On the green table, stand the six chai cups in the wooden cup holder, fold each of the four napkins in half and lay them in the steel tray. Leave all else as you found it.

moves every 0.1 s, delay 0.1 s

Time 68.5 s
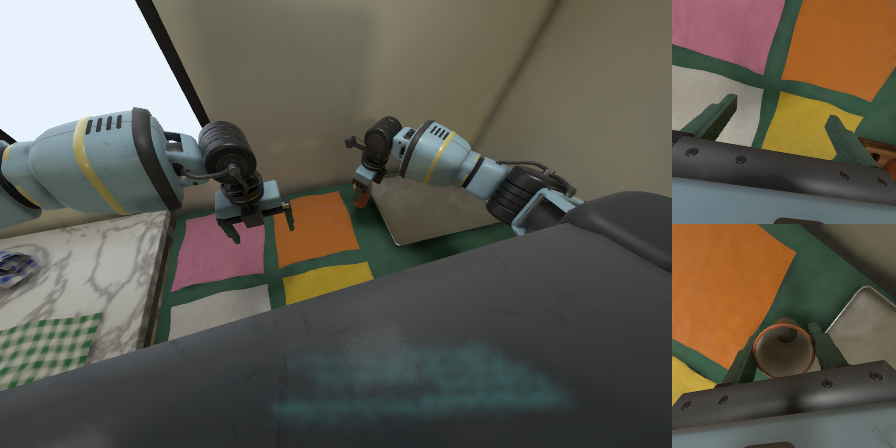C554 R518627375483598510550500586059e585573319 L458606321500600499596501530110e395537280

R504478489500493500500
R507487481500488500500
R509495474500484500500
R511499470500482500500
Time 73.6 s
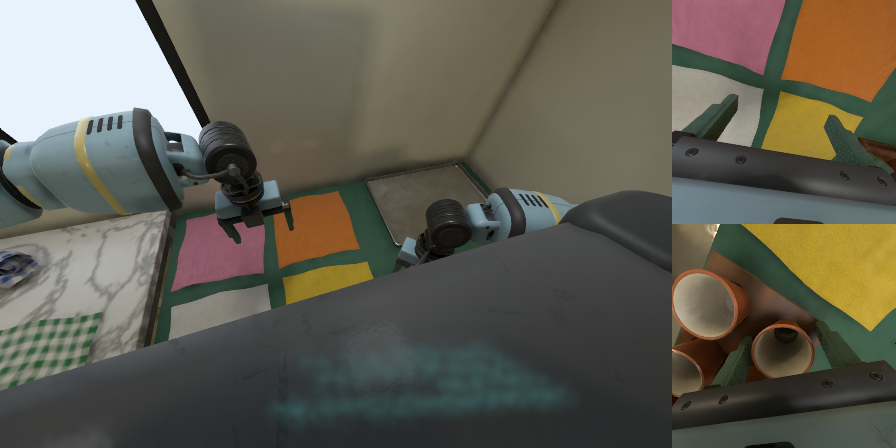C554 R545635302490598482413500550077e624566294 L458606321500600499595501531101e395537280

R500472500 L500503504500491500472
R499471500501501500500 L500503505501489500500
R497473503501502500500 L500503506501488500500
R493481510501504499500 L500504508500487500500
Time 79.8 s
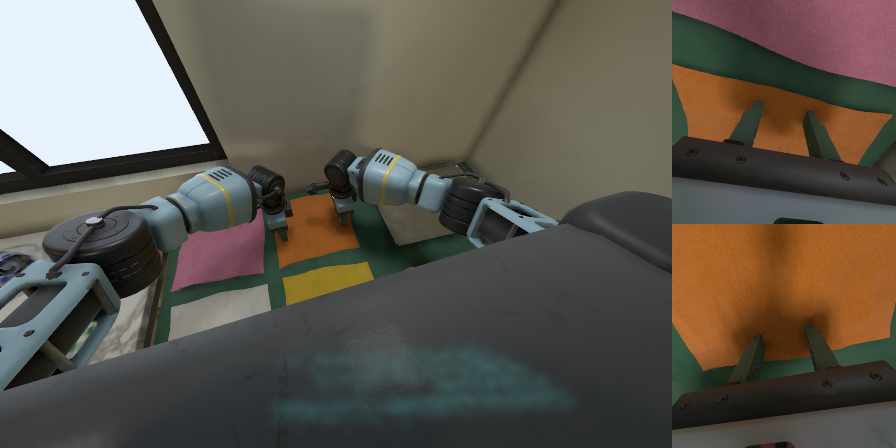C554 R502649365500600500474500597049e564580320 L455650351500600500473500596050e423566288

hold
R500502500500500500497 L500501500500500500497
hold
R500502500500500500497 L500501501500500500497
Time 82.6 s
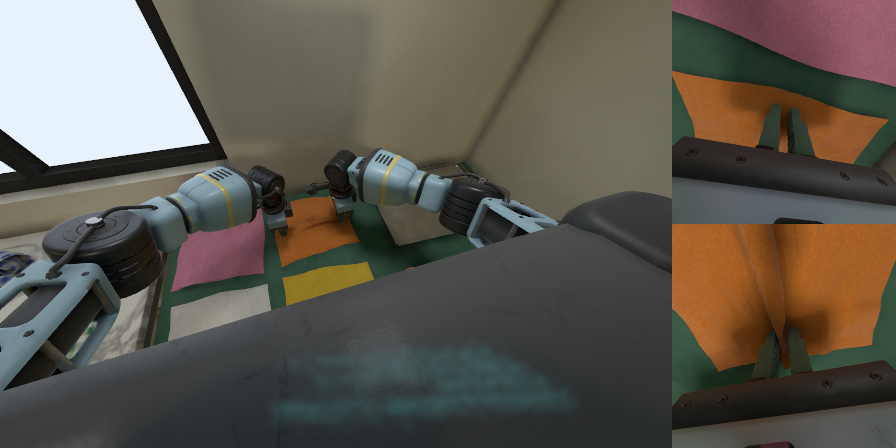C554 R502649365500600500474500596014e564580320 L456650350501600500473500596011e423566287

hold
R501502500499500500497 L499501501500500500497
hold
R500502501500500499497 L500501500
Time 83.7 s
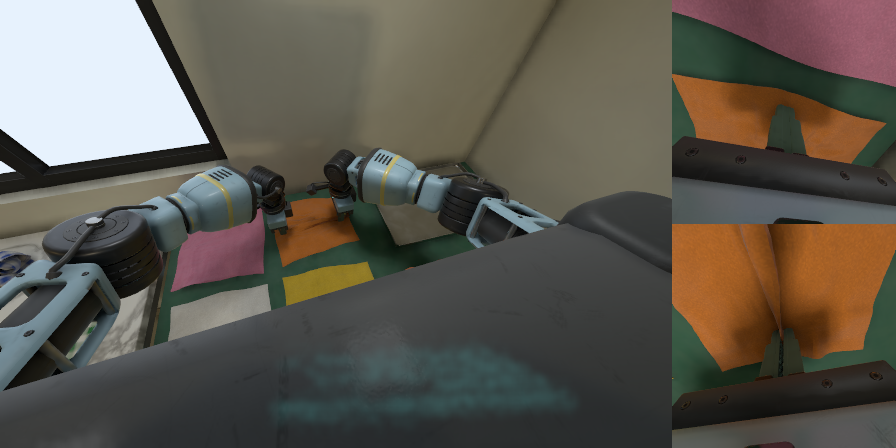C554 R502649365500600500474500596002e563580320 L455650350500600500473500596000e423566288

L500501501500500500540
L500501501500500500540
L500501500500500500526
hold
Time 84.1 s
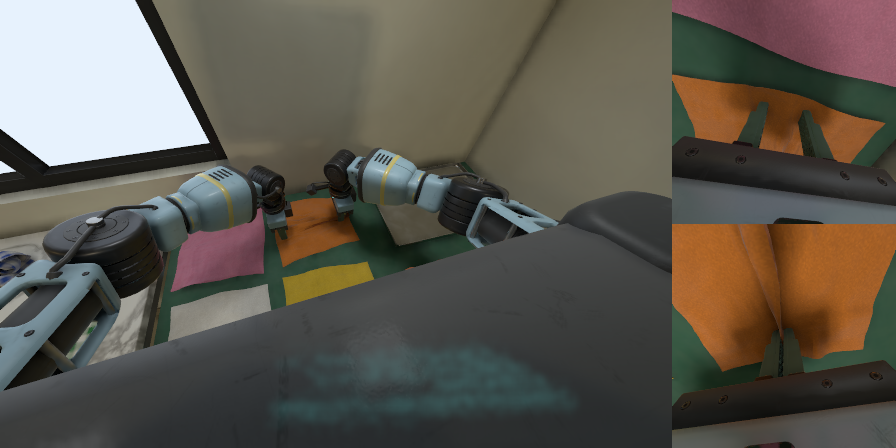C554 R502649365500600500474500596002e563580320 L455650351500600500473500596046e423566288

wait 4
L500502500
L501503500
L501504500
L502504500
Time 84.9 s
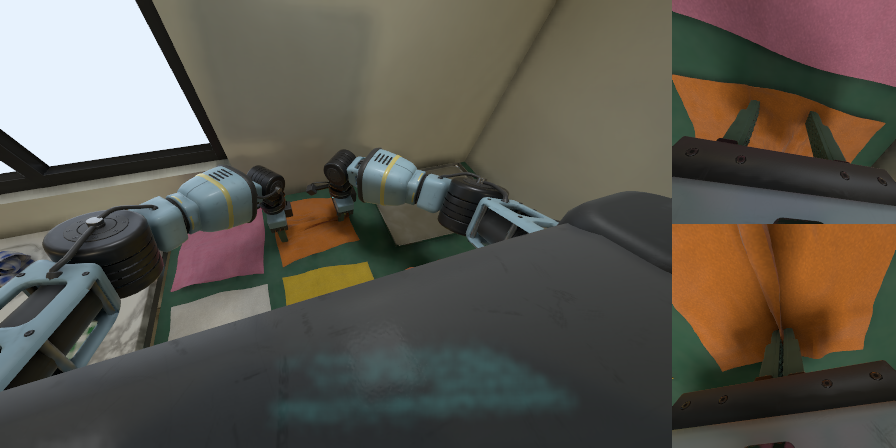C554 R502649365500600500474500596002e563580320 L455650351500600500473500596058e423566288

hold
hold
L502504500500500499497
hold
hold
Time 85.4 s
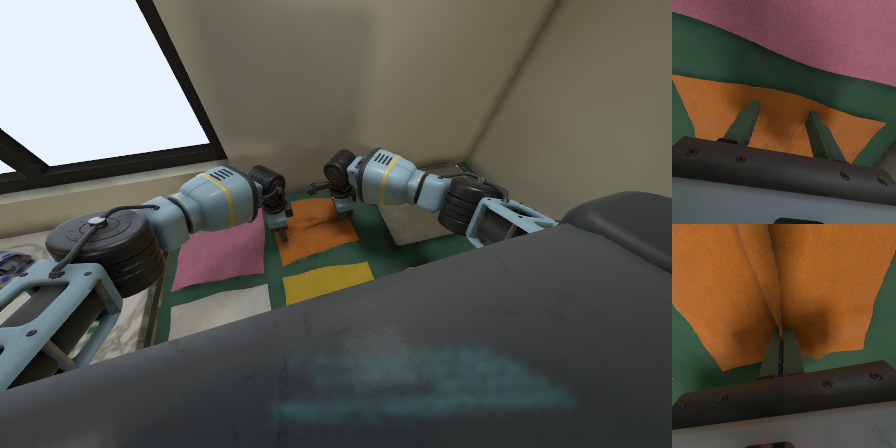C554 R502649365500600500474500596002e563580320 L455650351500600500473500596057e423566288

L501504500500500500497
hold
L501504501501500500497
hold
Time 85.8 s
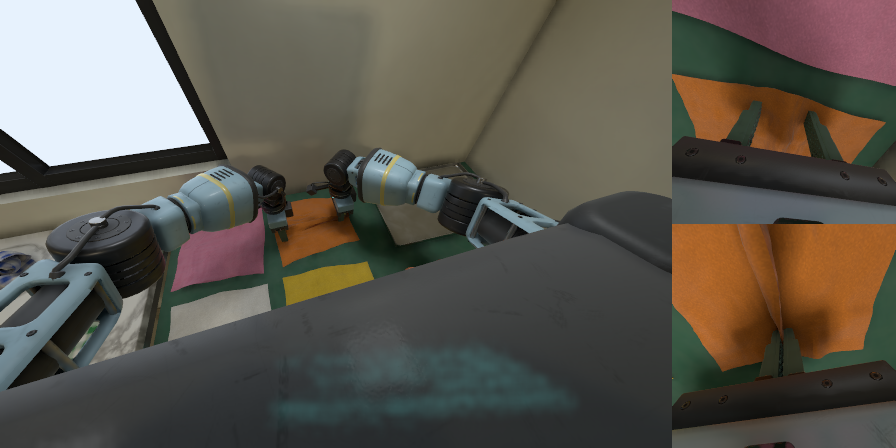C554 R502649365500600500474500596002e563580320 L456650351500600500473500596053e423566288

L501504501500500499497
hold
L501504501501500500497
hold
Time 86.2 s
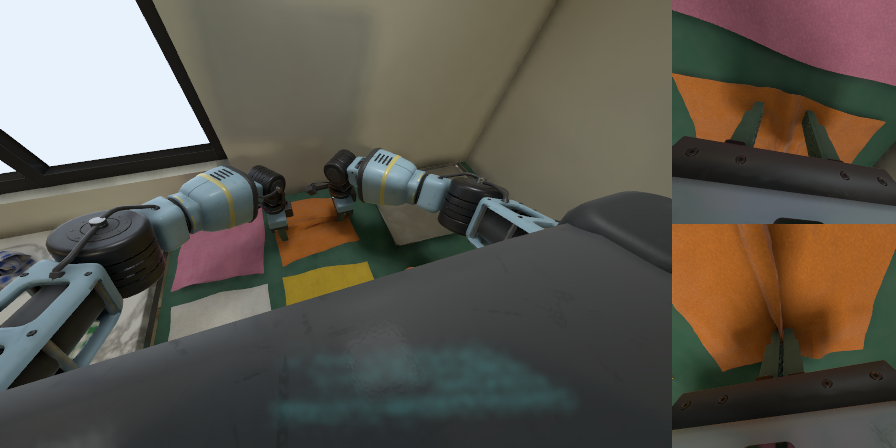C554 R502649365500600500474500596002e563580320 L456650351500600499473501596048e423566288

L501504501500500499497
hold
L500504501501500500497
hold
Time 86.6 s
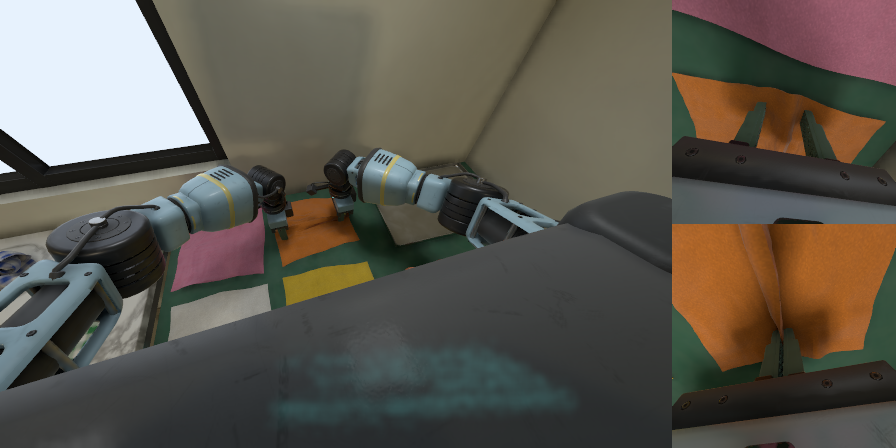C554 R502649365500600500474500596002e563580320 L456650351500600500473501596043e423566288

L500504501500500500497
hold
L500504501501500500497
hold
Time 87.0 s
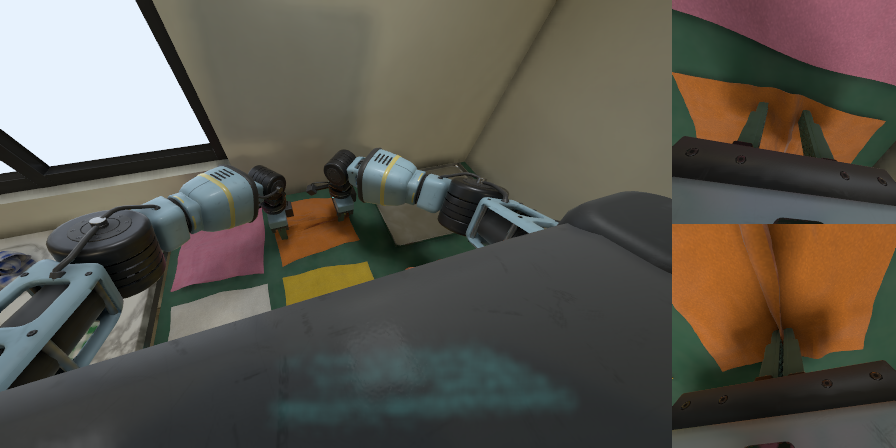C554 R502649365500600500474500596002e563580320 L456650351500600500473500596039e423566288

L500504501500500499497
hold
L500504501500500500497
hold
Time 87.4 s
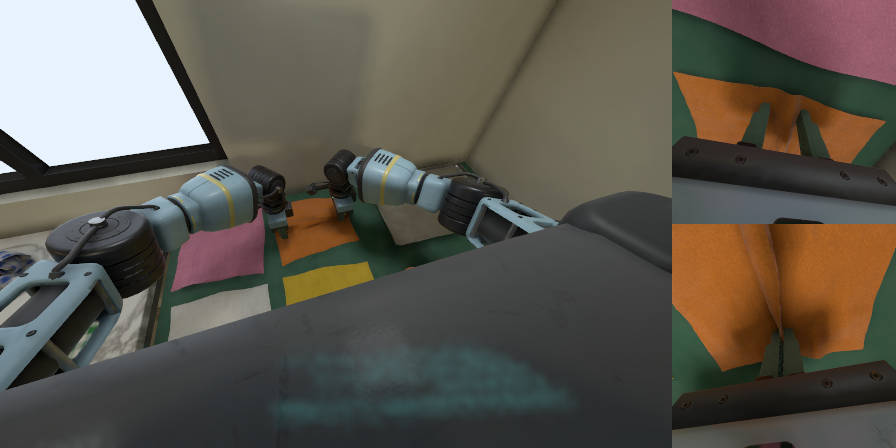C554 R502649365500600500474500596002e563580320 L456650351501600500473501596034e423566288

L500504500500500500497
hold
L500504500500500500497
hold
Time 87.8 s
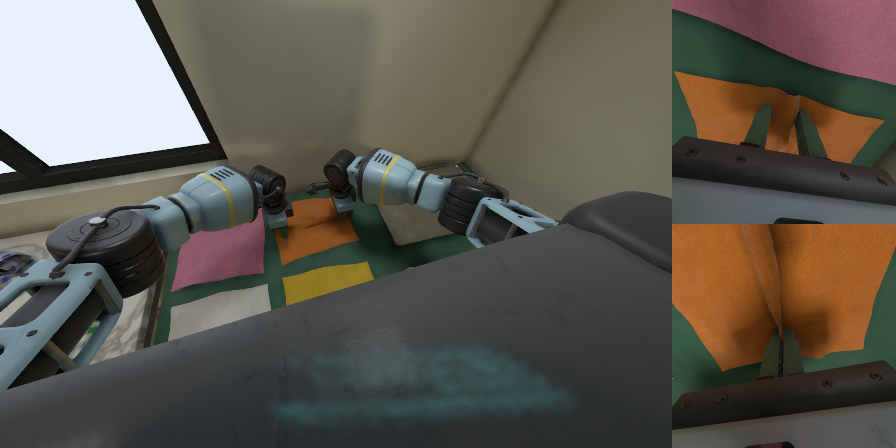C554 R502649365500600500474500596002e563580320 L456650351500600500473500596030e423566288

L500504500500501500497
hold
L500504501500500500497
hold
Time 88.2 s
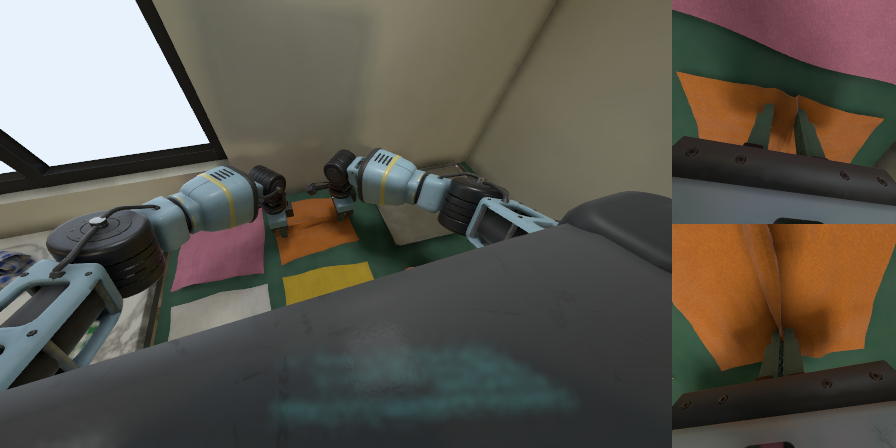C554 R502649365500600500474500596002e563580320 L456650351500600500473500596026e423566288

L500504500501500499497
hold
L500504500500500500497
hold
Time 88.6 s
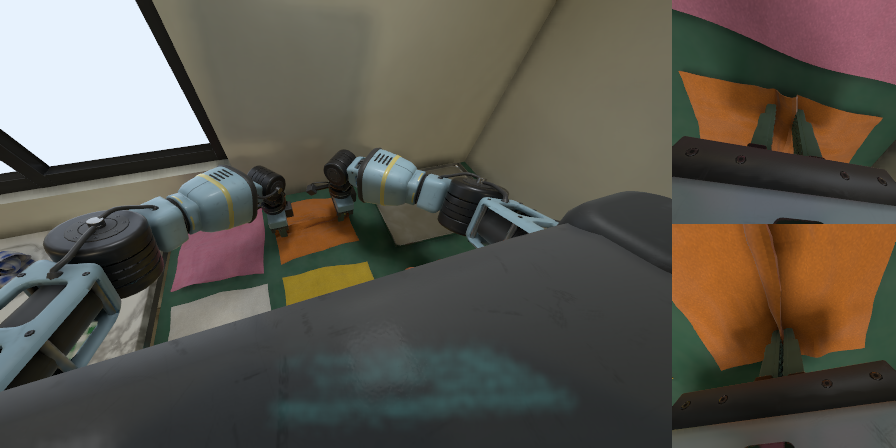C554 R502649365500600500474500596002e563580320 L456650351501600500473500596021e423566288

L500504501500500500497
hold
L500504501500500500497
hold
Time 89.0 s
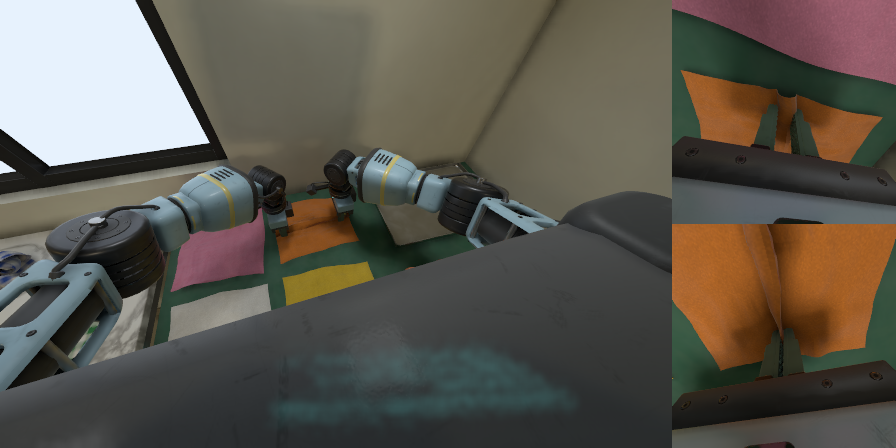C554 R502649365500600500474500596002e563580320 L456650351500600500473500596017e423566288

L500504501500500500497
hold
L500504500501500499497
hold
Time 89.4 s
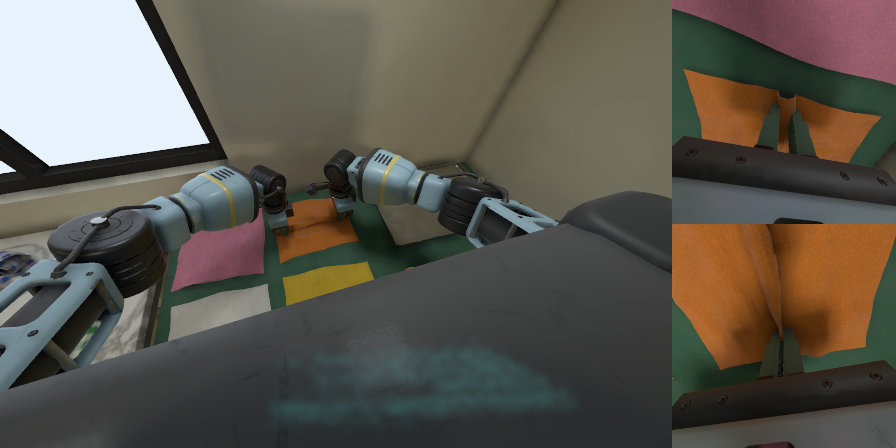C554 R502649365500600500474500596002e563580320 L456650351500600500473500596012e424566288

L500504500500500500500
hold
hold
R500502500500500500497 L500504500500500500497
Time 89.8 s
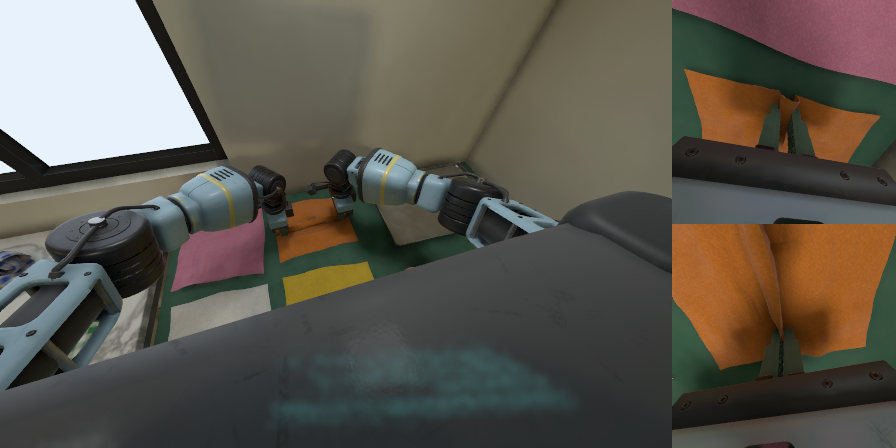C554 R502649365500600500474500596002e563580320 L456650351500600500473500596011e423566288

L500504500500500500497
L500504500500500500497
R500502500500500500504
L500504501500500500497
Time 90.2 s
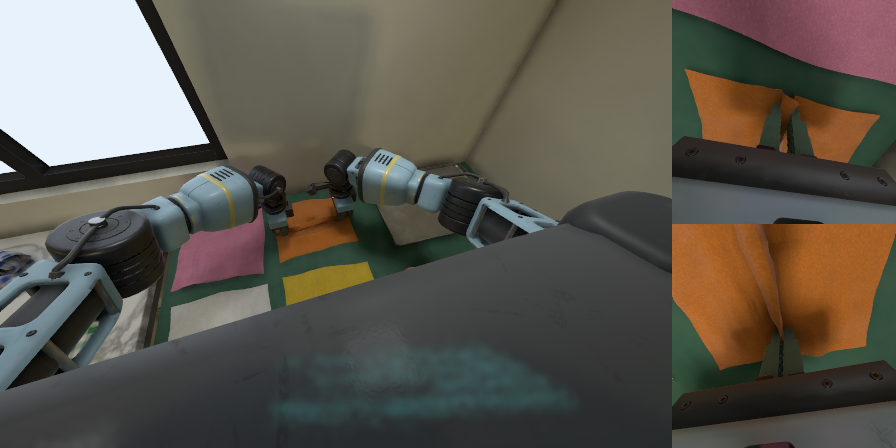C554 R502649365500600500474500596002e563580320 L456650351500600500473500596010e423566288

hold
hold
hold
L500504500500500499497
L500503500500500499497
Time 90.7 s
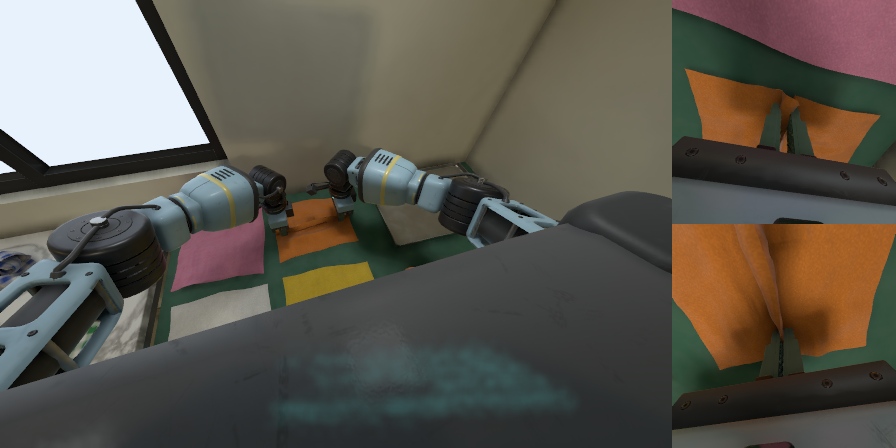C554 R502649365500600500474500596002e563580320 L456650351500600500473500596009e424566288

L500503500500501500497
L500502500501501500497
L500502500500500500497
L500502501500500500497
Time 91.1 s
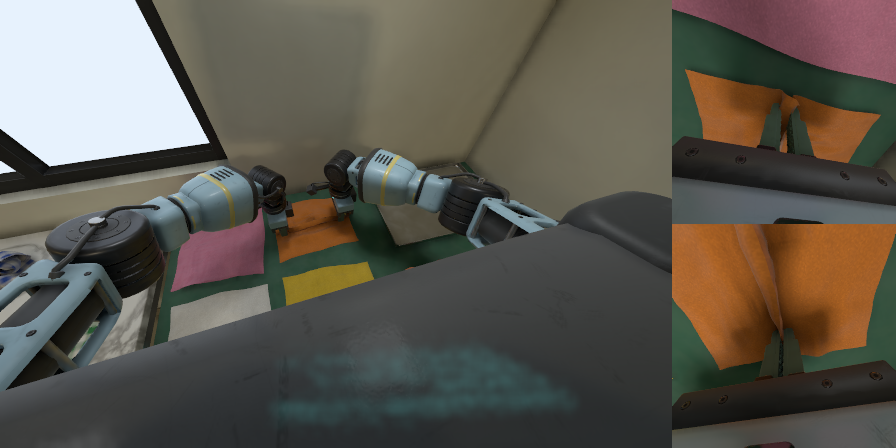C554 R502649365500600500473500596002e563580320 L456650351500600500473500596009e423566288

L500502501500500500497
L500502500500500500497
L500502500500500500497
L500502501500500500497
L500502501500500500497
L500502500500500500497
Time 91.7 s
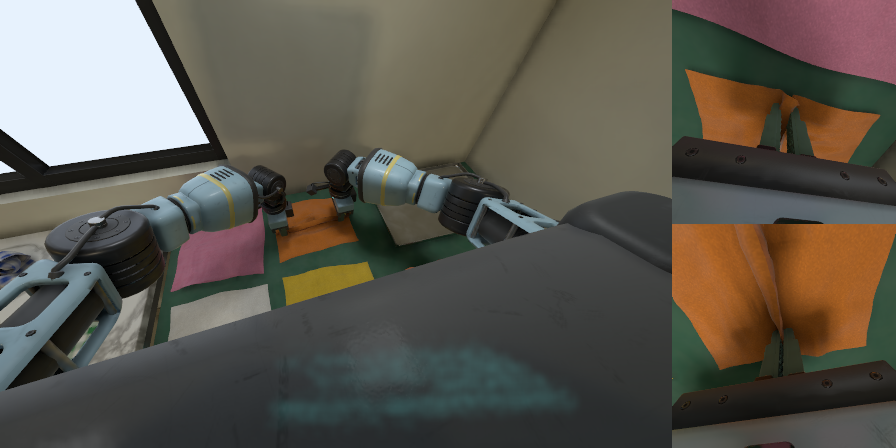C554 R502649365500600500473500596002e563580320 L456650351500600500473500596009e423566288

L500502500500500500497
L500501501500500499497
R501498500 L500498500
R501494500 L500494500500500500497
R500491500 L500490501501500500497
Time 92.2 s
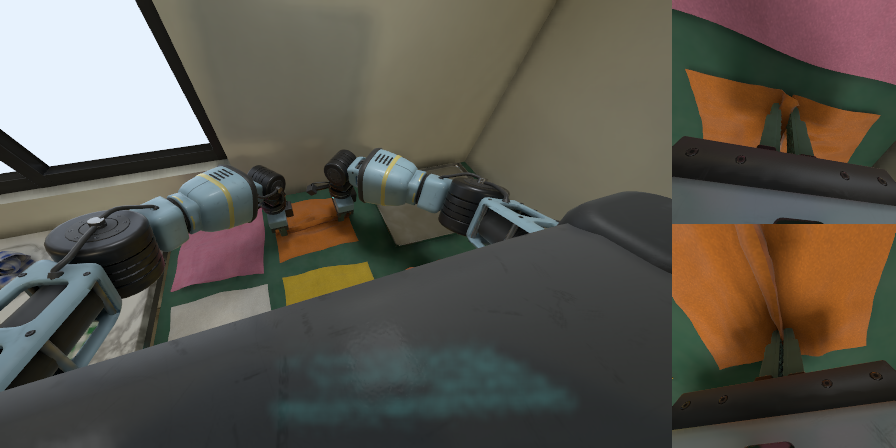C554 R502649365500600500473500596002e564580320 L456650350501600500473501596009e423566287

R500490500 L500489501500500500497
R500489500 L500489500500500500497
R500489500 L501490500500500500497
R500491500 L500491500500500500497e497491501
